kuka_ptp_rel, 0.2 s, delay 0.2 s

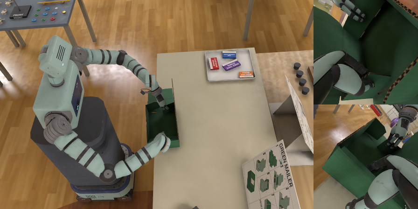R joints 51 41 -39 79 113 -89 -34, 520 -152 55, 1 -2 -100, -2 100 -2, 75, tips 13 -2 104, 18 85 105, 3 86 105. L joints 49 39 -46 97 68 -66 1, 538 90 51, 26 11 -96, -40 91 0, 0, tips 12 -32 103, 17 -41 103, 1 -43 104. Torso joints 239. Base. Camera 660 -950 1519, -10 59 -80, 99 2 -11

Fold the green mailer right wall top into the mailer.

R: PTP_REL {A1 0.39, A2 -0.46, A3 -0.31, A4 -0.56, A5 -0.33, A6 -0.04, A7 0.03}
R: GRIP(61.9)
R: SET_thumb({thumb_x 0.1, thumb_y -1.8, thumb_z -0.1})
R: SET_index({index_x 0.0, index_y -4.7, index_z 1.6})
R: SET_middle({middle_x 0.4, middle_y -2.0, middle_z -0.1})
